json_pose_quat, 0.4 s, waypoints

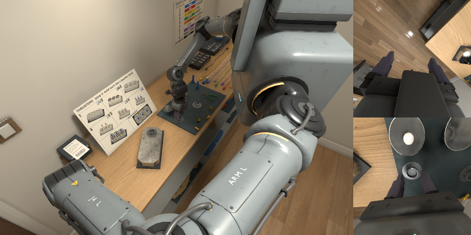R 291 -305 51, 0 -1 -100, -43 -90 1, 44. L 481 374 269, 0 0 -100, 0 -100 0, 94. Base. Camera 249 529 951, 5 -67 -74, -100 -7 0
{"right": {"position": [0.291, -0.305, 0.051], "rotation": [0.003, 0.975, -0.221, -0.001], "gripper": 0.044}, "left": {"position": [0.481, 0.374, 0.269], "rotation": [0.000, 1.000, 0.000, 0.000], "gripper": 0.094}, "base": [0.000, 0.000, 0.000]}

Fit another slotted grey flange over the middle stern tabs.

{"right": {"position": [0.291, -0.305, 0.023], "rotation": [-0.001, 0.973, -0.230, -0.002], "gripper": 0.040}, "left": {"position": [0.480, 0.374, 0.269]}}
